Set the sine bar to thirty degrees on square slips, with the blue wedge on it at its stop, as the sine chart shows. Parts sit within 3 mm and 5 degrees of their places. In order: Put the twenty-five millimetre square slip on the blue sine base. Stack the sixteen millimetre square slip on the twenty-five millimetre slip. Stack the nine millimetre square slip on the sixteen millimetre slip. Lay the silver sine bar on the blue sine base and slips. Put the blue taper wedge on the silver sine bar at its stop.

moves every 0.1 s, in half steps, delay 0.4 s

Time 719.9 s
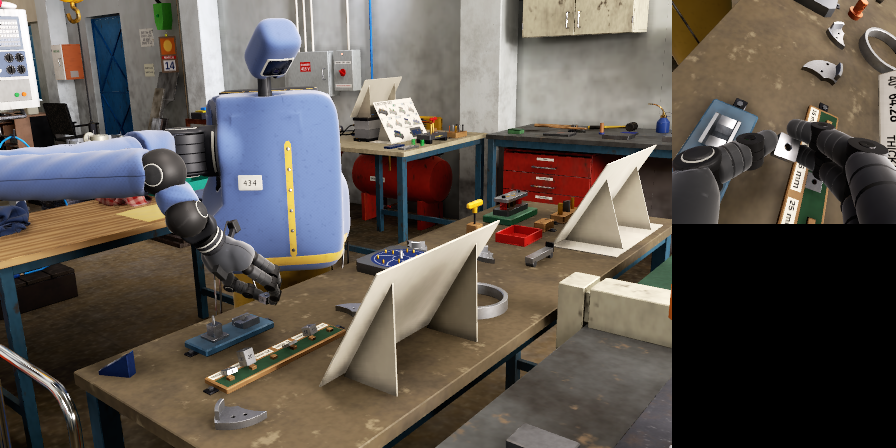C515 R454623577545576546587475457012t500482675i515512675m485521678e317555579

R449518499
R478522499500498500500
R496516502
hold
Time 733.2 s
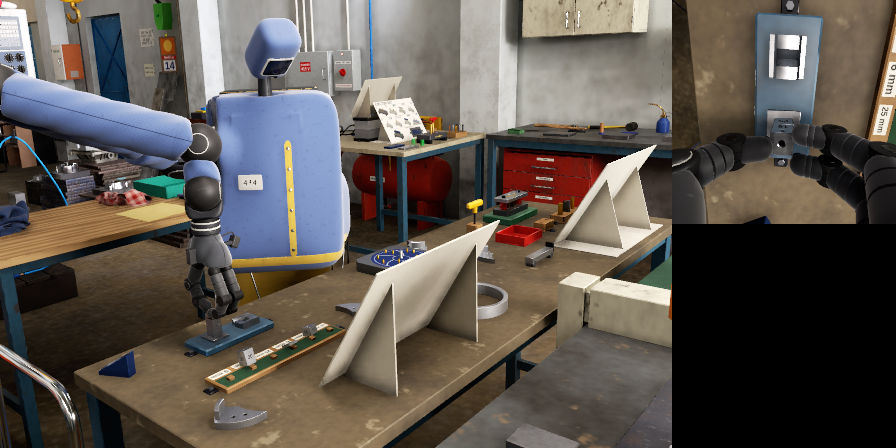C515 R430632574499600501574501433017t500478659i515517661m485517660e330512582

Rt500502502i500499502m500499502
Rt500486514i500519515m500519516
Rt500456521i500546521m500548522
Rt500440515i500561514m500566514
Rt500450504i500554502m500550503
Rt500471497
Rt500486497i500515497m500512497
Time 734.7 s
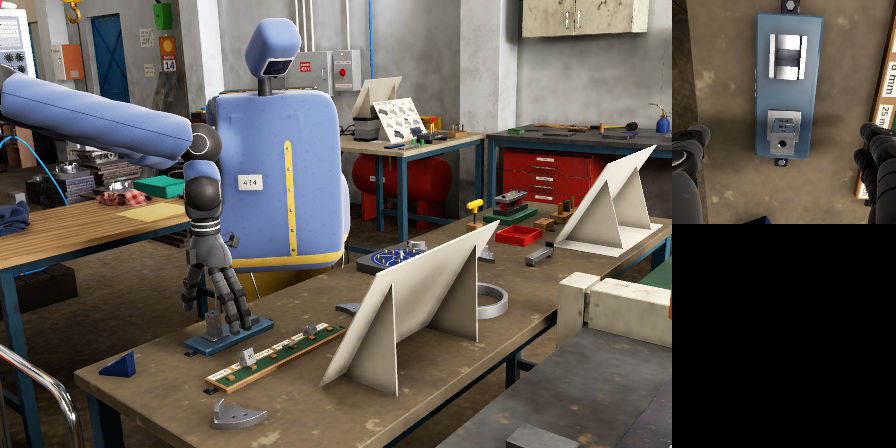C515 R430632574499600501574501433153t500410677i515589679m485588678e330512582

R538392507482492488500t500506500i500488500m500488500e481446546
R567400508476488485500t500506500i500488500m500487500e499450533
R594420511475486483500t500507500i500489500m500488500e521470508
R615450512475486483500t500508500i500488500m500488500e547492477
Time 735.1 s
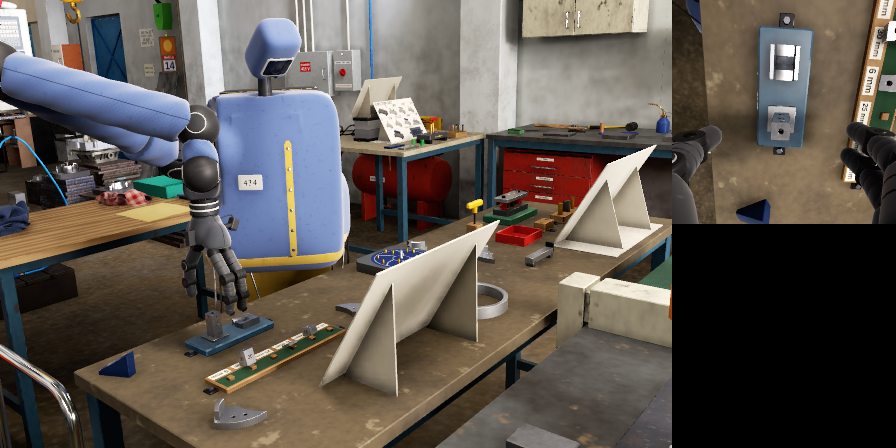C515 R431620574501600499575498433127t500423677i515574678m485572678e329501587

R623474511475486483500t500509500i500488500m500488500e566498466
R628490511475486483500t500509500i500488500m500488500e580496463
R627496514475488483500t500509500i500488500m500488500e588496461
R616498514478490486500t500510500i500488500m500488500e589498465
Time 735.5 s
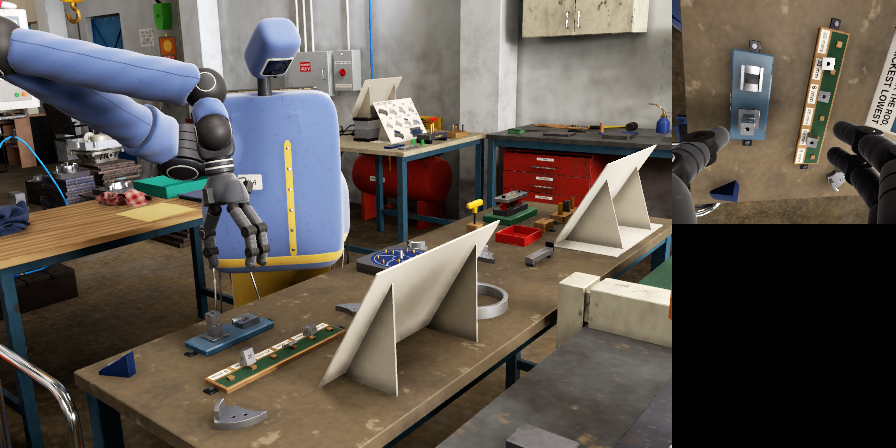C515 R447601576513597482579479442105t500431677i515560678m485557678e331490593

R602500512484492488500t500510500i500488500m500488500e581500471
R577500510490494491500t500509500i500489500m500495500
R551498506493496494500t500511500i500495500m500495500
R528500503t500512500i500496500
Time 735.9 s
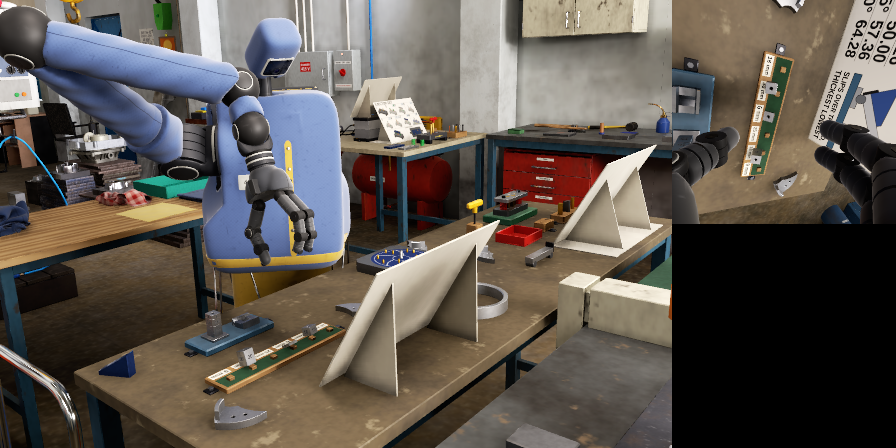C515 R473599577526591467580461455080t500442677i515545678m485543678e349487586

Rt500512500
Rt500501500i500497500m500498500
Rt500502499i500499500m500499500
Rt500503499i500499500
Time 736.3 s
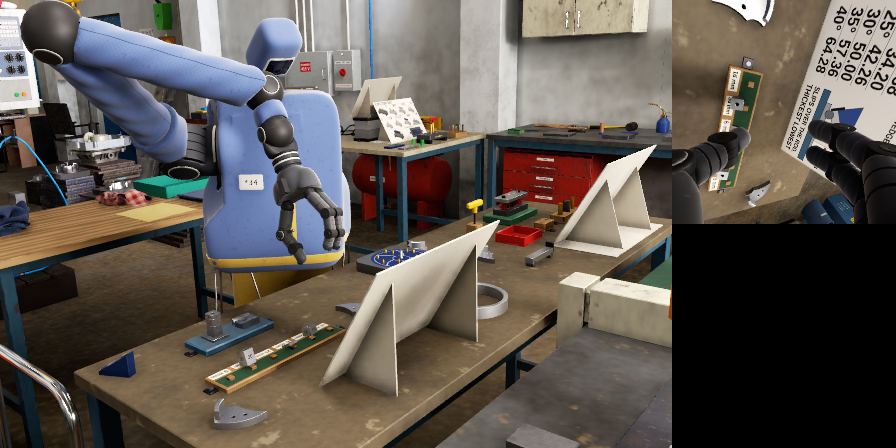C515 R487599579531587462580454460058t500455677i515534678m485535678e365486582

Rt500508498i500497499m500497499
Rt500501500i500501500m500501500
R502500504t500501500i500499500m500499500
Rt500500501i500502501m500501501
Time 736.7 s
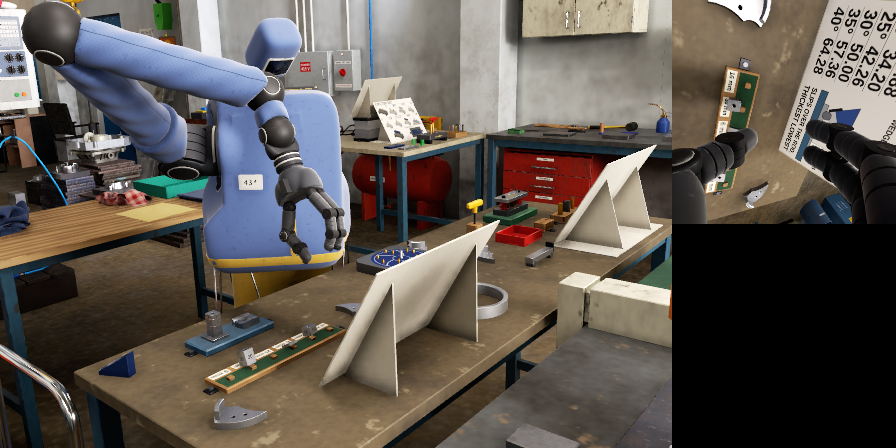C515 R488599579532587462579454461049t500461677i515532678m485532678e366486581

Ri500501500
R503498501498500501500m500501500
hold
B499501500
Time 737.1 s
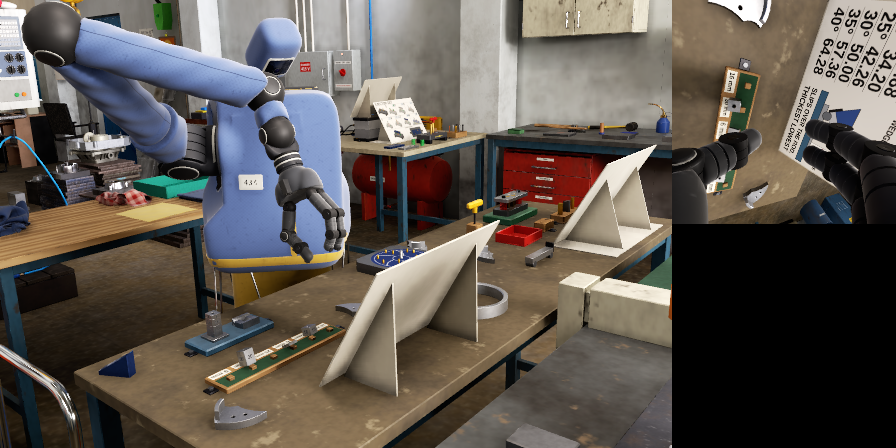C515 R488599579532587462579454461044t500465676i515531678m485532678e366486581

B495504501
B488508502
B480514503
B472519505
B464524506
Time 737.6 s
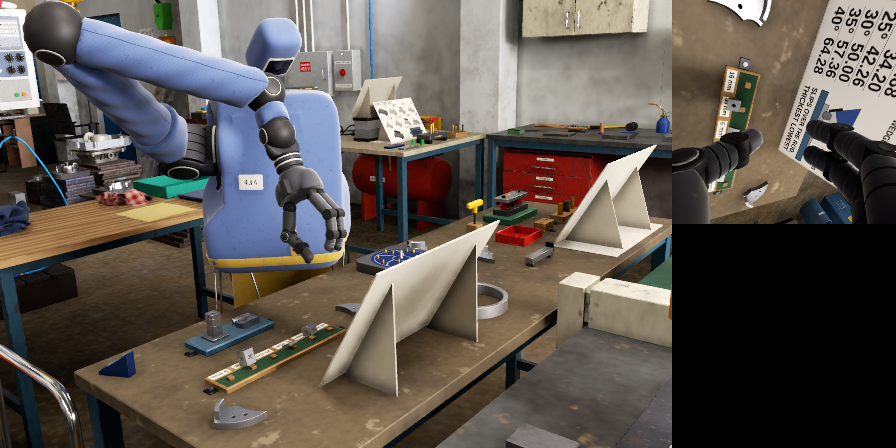C515 R488599579531587461580454461044t500466677i515532678m485533678e367486581

B458529507
B453533508
B448535508
B444537509
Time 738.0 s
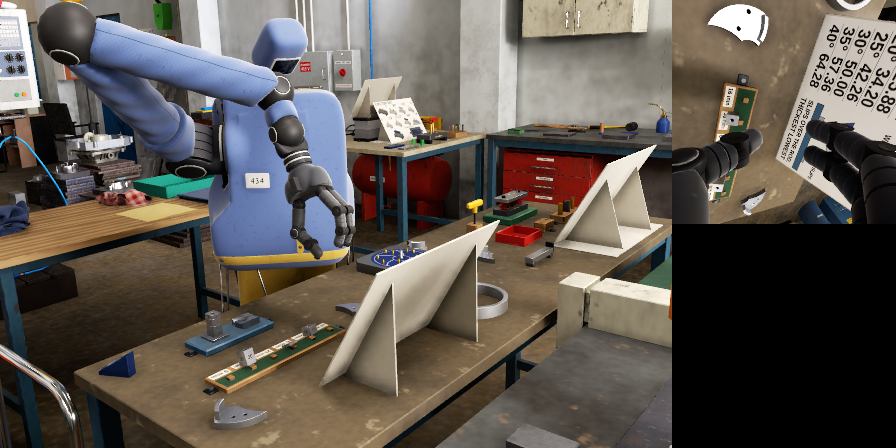C515 R494599587532587462580454462044t500466677i515532678m485533678e374486589

B442539510
R502498504 B441541510
B441541509
B443539509
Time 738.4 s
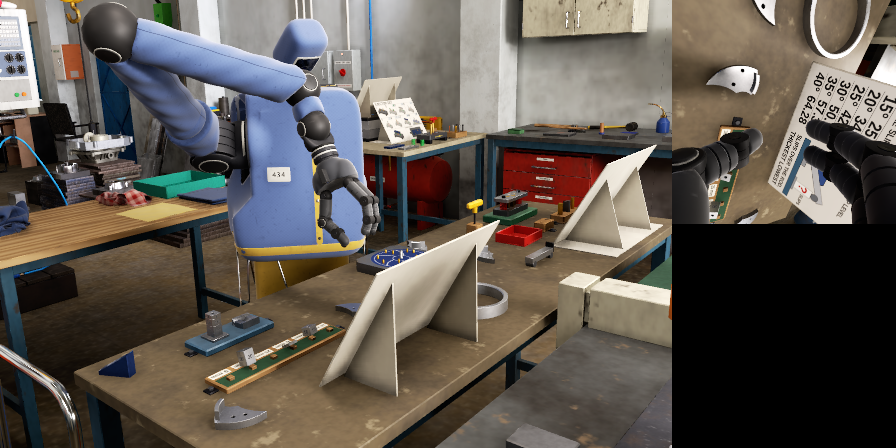C515 R509599608533587462581454463044t500466677i515532678m485533678e388486607

B445537509
B449535508
B454532508
B459528507
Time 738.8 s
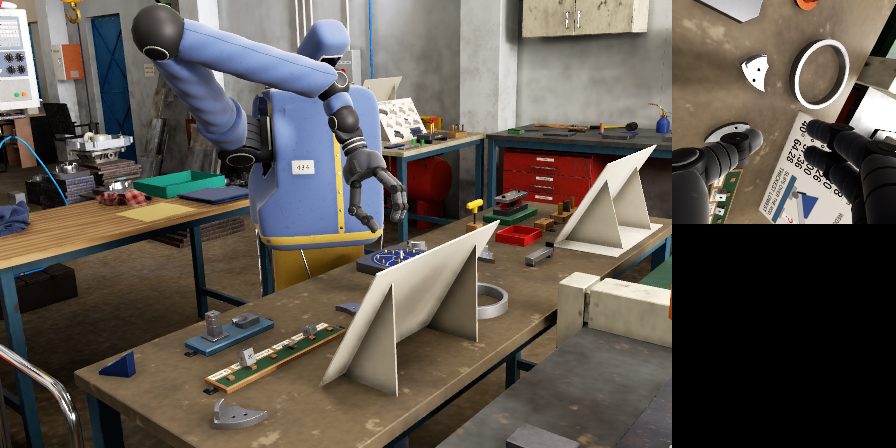C515 R528599636534587463582454466044t500466677i515532678m485533678e407486631

B465524506
B473519504
B481513503
B488508502
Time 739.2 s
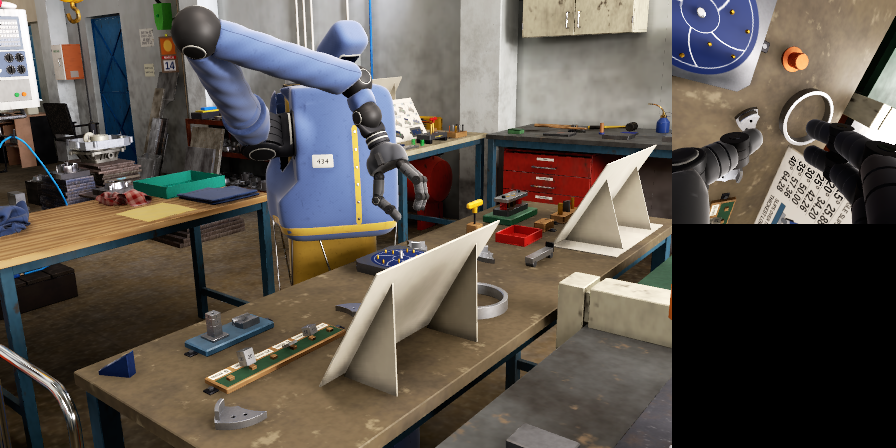C515 R543599660535587464583454468044t500466677i515532678m485533678e422486652

hold
hold
hold
hold
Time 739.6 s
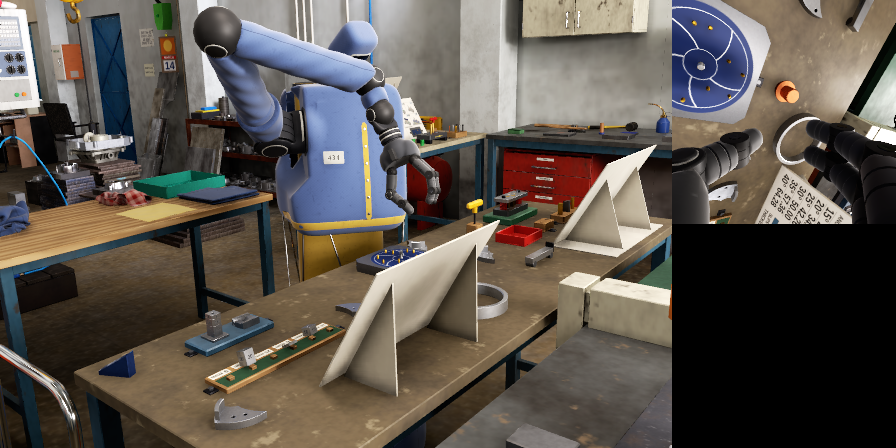C515 R552599674535587464583454469044t500466677i515532678m485533678e430486664

hold
R516498506
R529500507503502501500
R551504510507502501500
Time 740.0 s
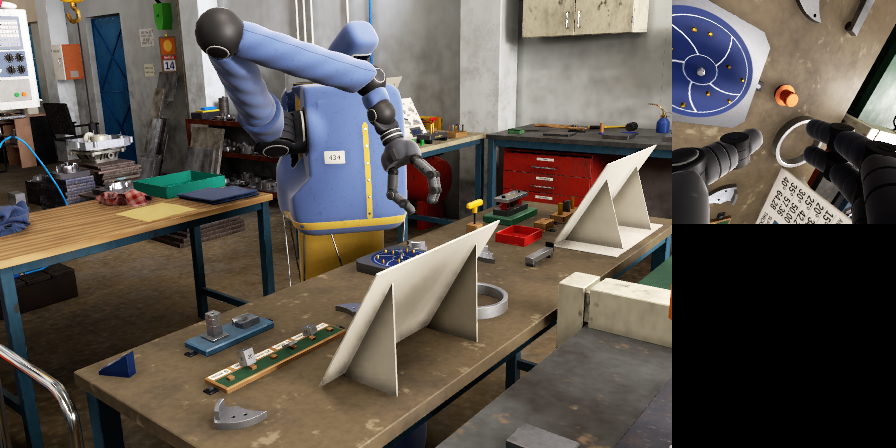C515 R552600675535587465583454469044t500466677i515532678m485533678e431486666

R571504512511502500500e555514486
R592506516514504496500e570518484
R610506521515506494500e580524484
R618508524516508491500e584532482
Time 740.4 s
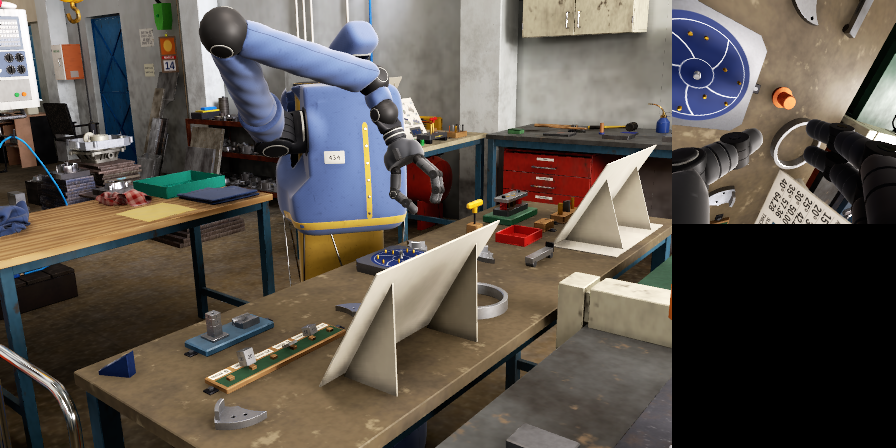C515 R555599676535587465583454468044t500466677i515532678m485533678e435486665

R620508523517510490500e582538483
R618506520517510490500e580540484
R619508522520510491500e579546485
R619510522524510496500e585550489
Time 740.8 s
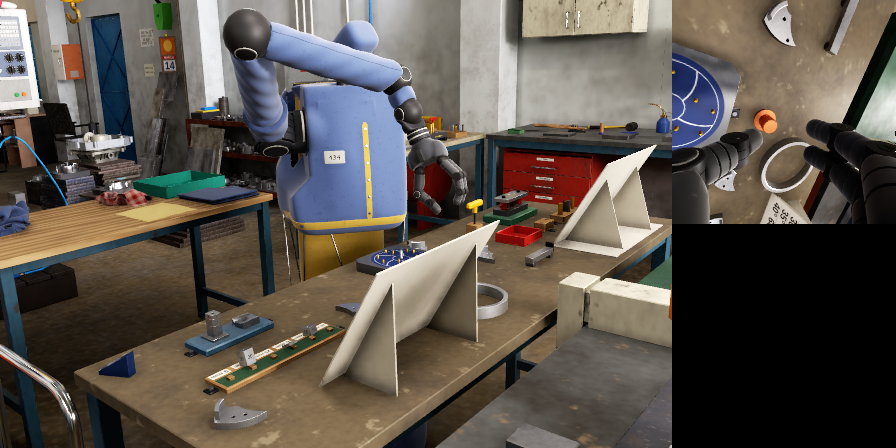C515 R573601678535589472581456461044t500466677i515532678m485533678e451489663

R621512521531508501500e588554492
R620518519536506506500e596562495
R617530516540506511500e602572498
R605550515541506513500e604582502
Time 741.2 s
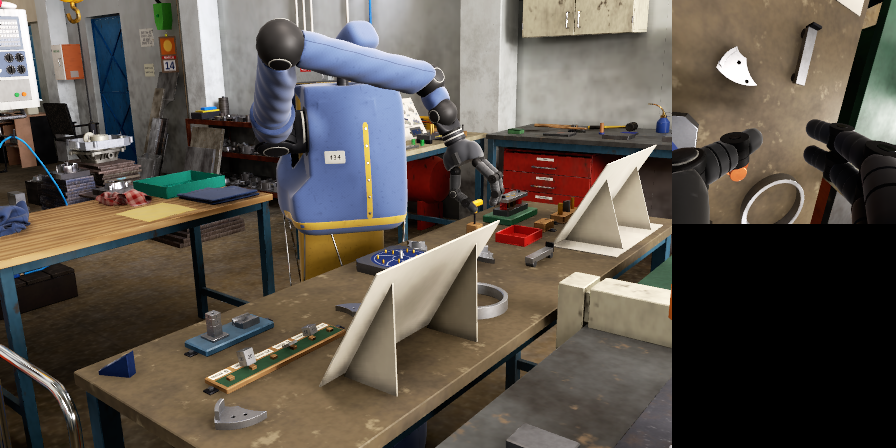C515 R598603683538591482575458449044t500466677i515532678m485533678e470496661

R592566514537504514500
R567570512528502509500
R545564508519502504500
R522550506510502502500
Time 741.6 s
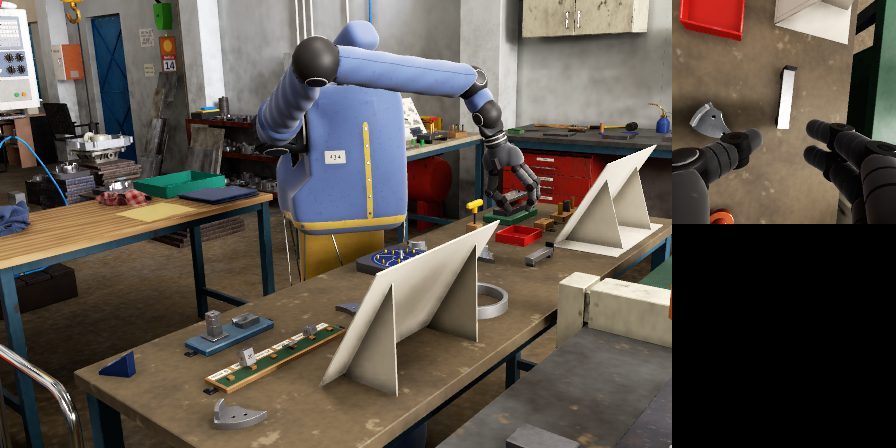C515 R623608687532595504574477437044t500466677i515532678m485533678e492508661

R508534503
R502514504
R499502503e497500499
hold
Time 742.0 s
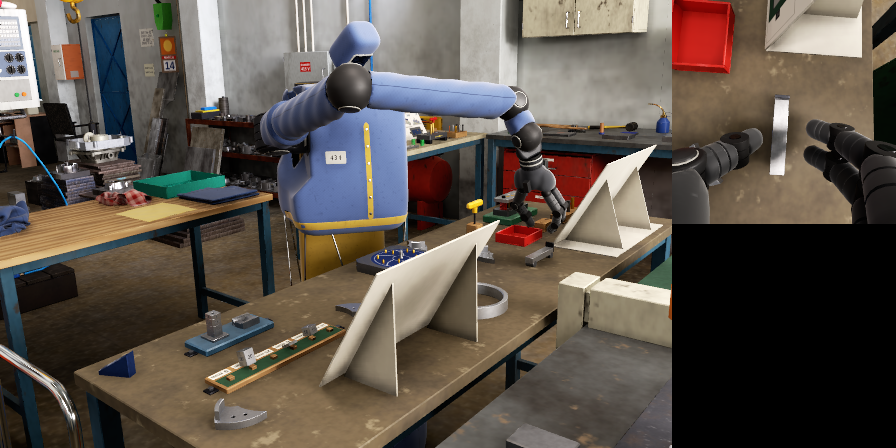C515 R639622690524594525574499432044t500466677i515532678m485533678e509524662

hold
hold
hold
R498498501
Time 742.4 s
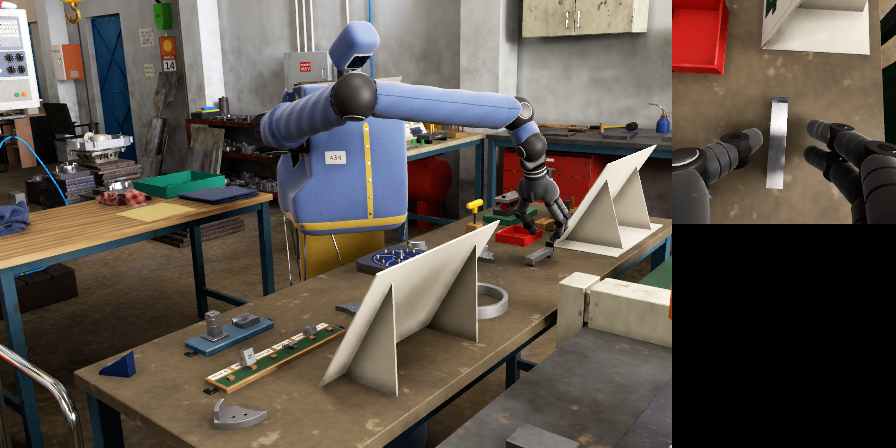C515 R640627690524593526573500432044t500466677i515532678m485533678e511527662

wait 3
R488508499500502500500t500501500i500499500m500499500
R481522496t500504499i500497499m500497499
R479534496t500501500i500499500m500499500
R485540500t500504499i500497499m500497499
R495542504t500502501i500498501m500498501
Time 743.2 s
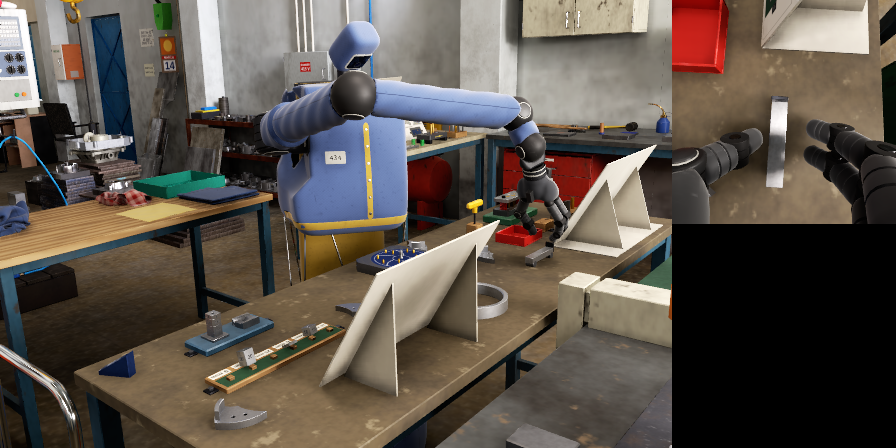C515 R640627690524593526573500432044t500466677i515532678m485533678e511527662

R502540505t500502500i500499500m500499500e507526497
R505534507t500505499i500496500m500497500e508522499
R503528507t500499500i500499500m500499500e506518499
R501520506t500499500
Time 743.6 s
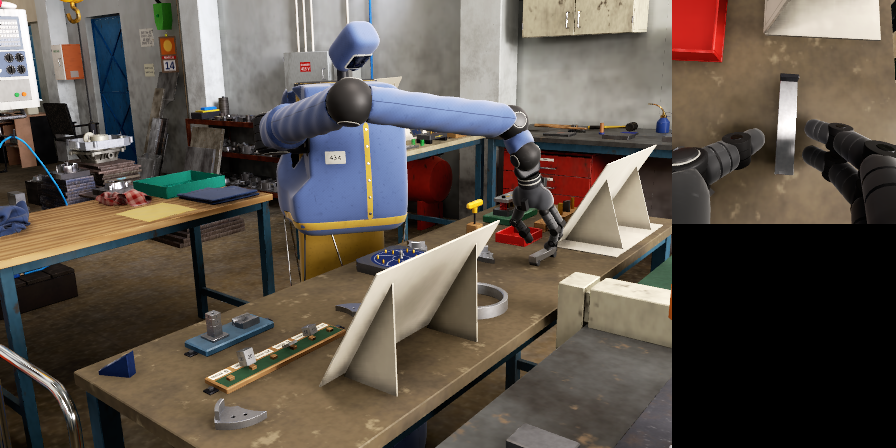C515 R636634689524593526573500431040t500468676i515531678m485531678e508532659

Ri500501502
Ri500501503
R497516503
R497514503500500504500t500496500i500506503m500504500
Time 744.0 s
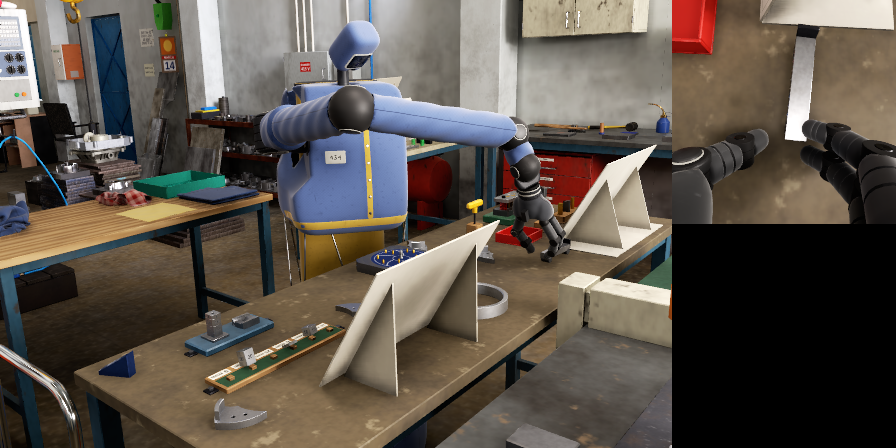C515 R637640690525593526573499431034t500472676i515528676m485528678e509536659

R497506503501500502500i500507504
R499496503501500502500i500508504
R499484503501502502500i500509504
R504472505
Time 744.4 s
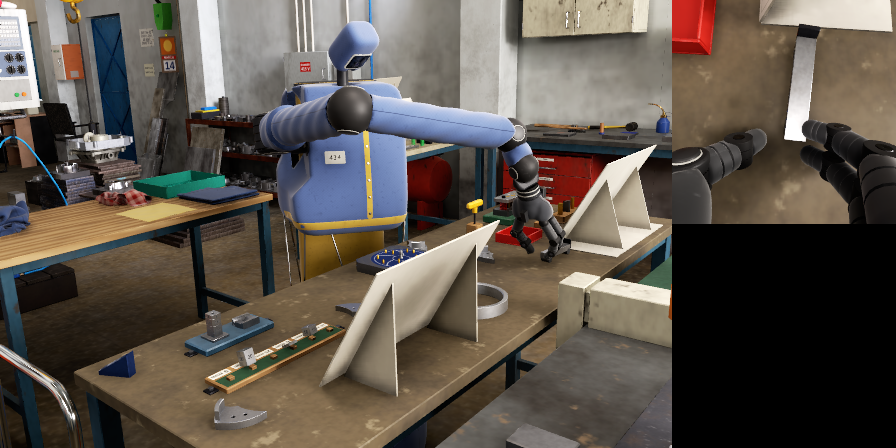C515 R637640690527593525573498431036t500470676i515528676m485529678e508536658

R514464511499504503500i500499499
R529464520500506504500i500497498
R544472526502506504500e544486526
R552480527501506502500
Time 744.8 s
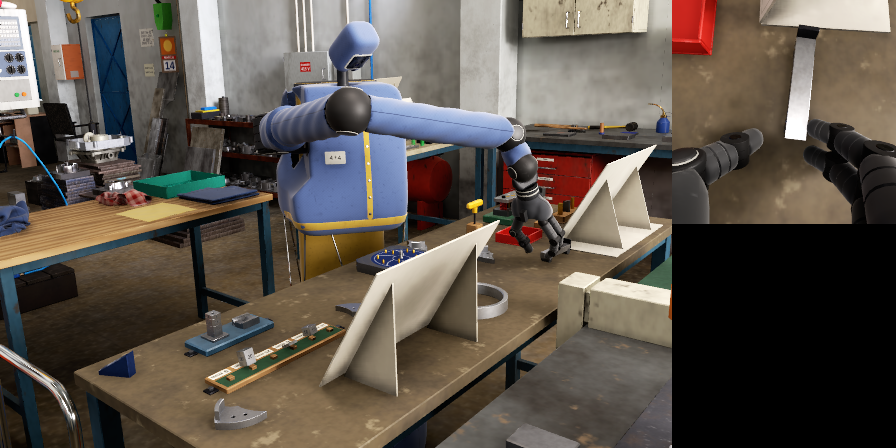C515 R637639690527593525572498431045t500466676i515535680m485532678e507536658

R544486524500506500500
R530490519500504500500
R515492509
hold
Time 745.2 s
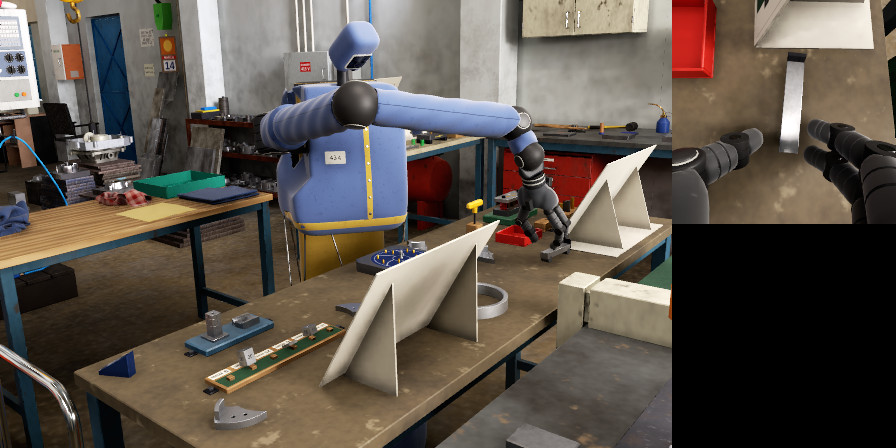C515 R643633693526593525570500428044t500466676i515533679m485533678e513532662

hold
hold
R501512506i500499499e502526495
R501528508497502499500t500503499i500496499m500497499e505548491
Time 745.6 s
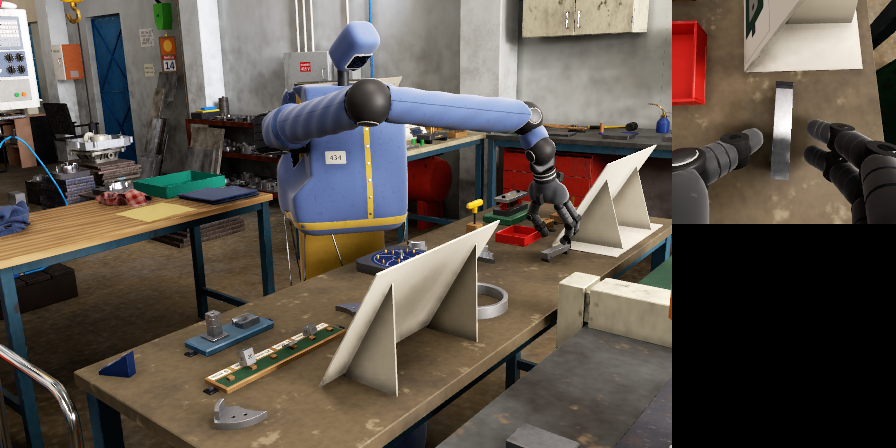C515 R650631697526593524568500426044t500466676i515533678m485533678e520532666

R502538510t500503500i500496500m500497500e508548494
R503540507t500501500i500499500m500499500e510538498
R505536507t500504500i500497500m500497500
R502530505t500500501i500499500m500500501
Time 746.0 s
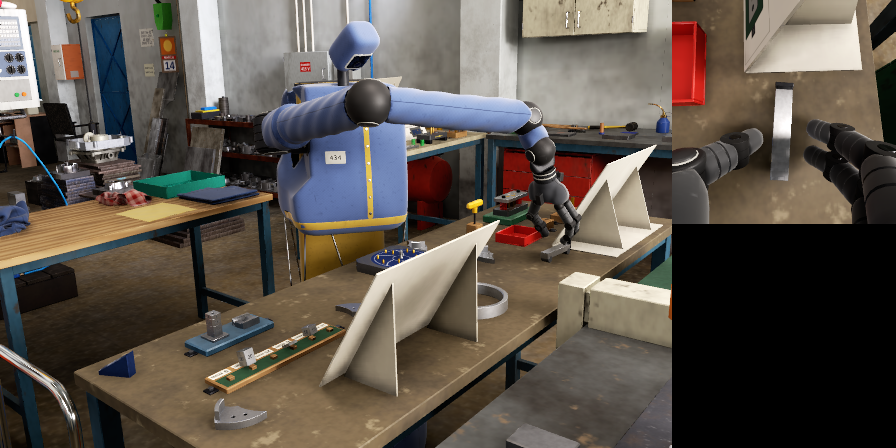C515 R650631697527593524567500426044t500466676i515533678m485533678e520534665

R500516504t500503500i500497500m500497500
Rt500501500i500499500m500499500
Rt500501500i500500501
Rt500499500i500501500
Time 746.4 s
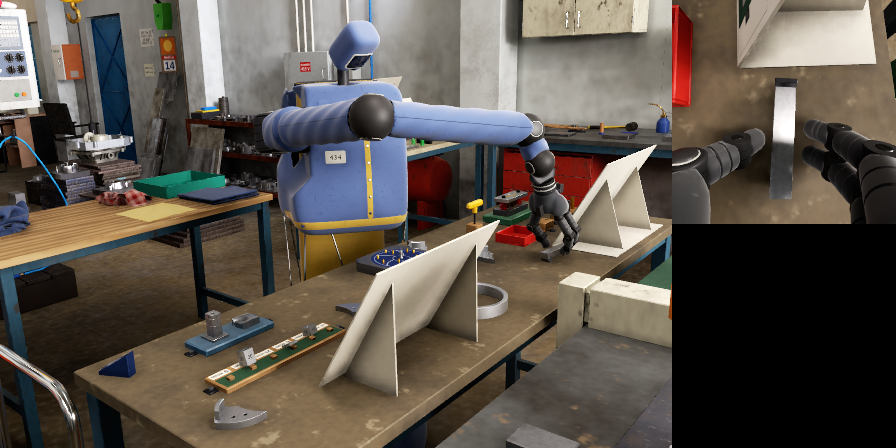C515 R651640698527593523567499426039t500469676i515530678m485530678e521542664

Rt500503500i500496500m500496500
Rt500511500i500489500m500488500
R500498500t500505499i500496499m500497499
Rt500501500i500498500m500498500
Rt500501500i500498500m500499500
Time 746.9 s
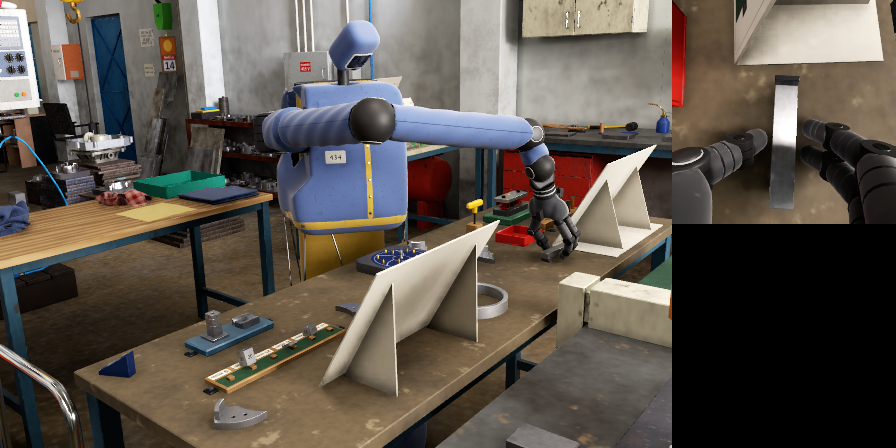C515 R651642699527593523567499426035t500471676i515528678m485529678e522543664

Rt500512497i500491498m500491498
Rt500521493i500484495m500484495
Rt500524490i500482493m500482494
hold
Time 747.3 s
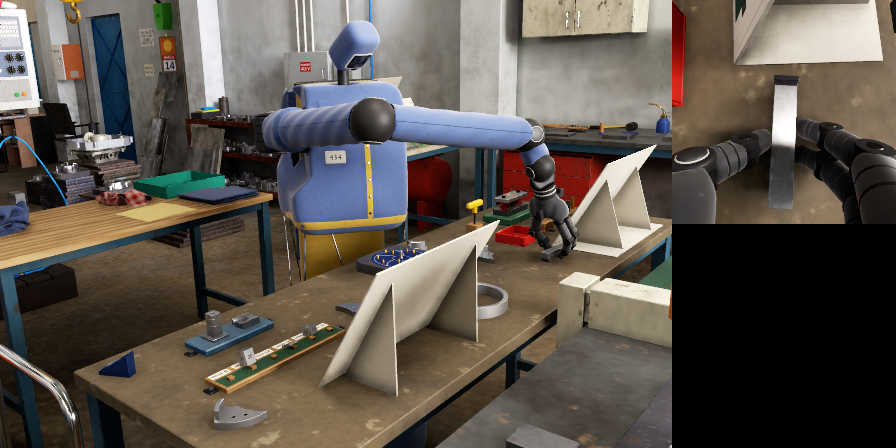C515 R652643698527593523567499426024t500476676i515522678m485523677e522544664

Rt500523490i500482493m500482494
hold
Rm500483493
hold
Rt500522491i500483494m500484494
hold
R498494501
R498484501
R498466501
R496438500498500501500t500520491i500484493
R488410499496500500500m500485494e486444504
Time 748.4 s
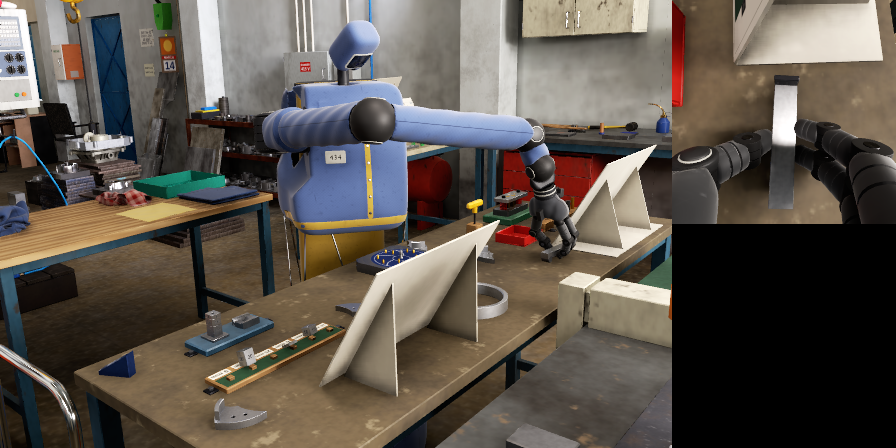C515 R652643698527593523567499426018t500479676i515519678m485519678e522543665

R477388493491500495500t500520492i500484494e466424498
R460380485483502492500e446416491
R446378476476504486500e425414485
R433390473470504483500e411418482
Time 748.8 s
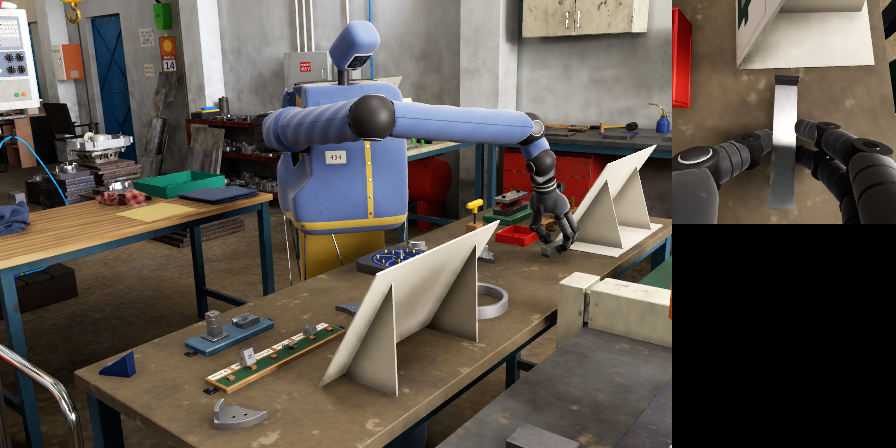C515 R651637698527594523567499426018t500479676i515519678m485519678e521540665

R416412463465506480500e394428477
R399438455462506479500e385440477
R390464448461506482500e380454477
R384482446462506484500e386466480
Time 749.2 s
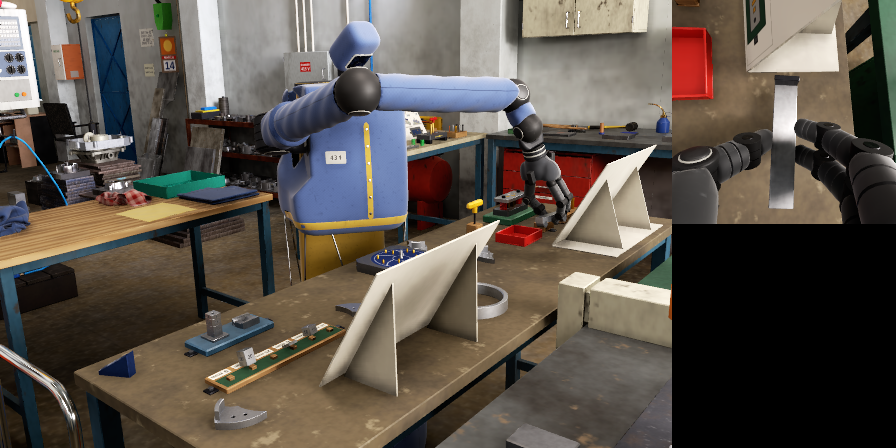C515 R644613695533594511565486425018t500479676i515519678m485519678e510523663

R384492446467506489500e394476483
R383496444471506493500e398480488
R385498444478504499500e400484492
R387496443485504505500e399488494
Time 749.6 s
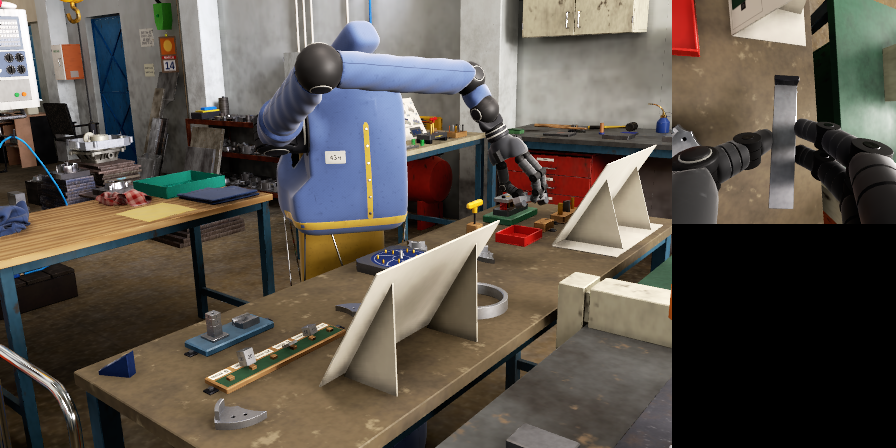C515 R625600684546587484558457431018t500479676i515519678m485519678e487509659

R389496442490504511500e400490496
R389496442492504512500t500519492i500486495m500486495e402494500
R389496442492504512500e399494503
R389496442492504512500e400496507
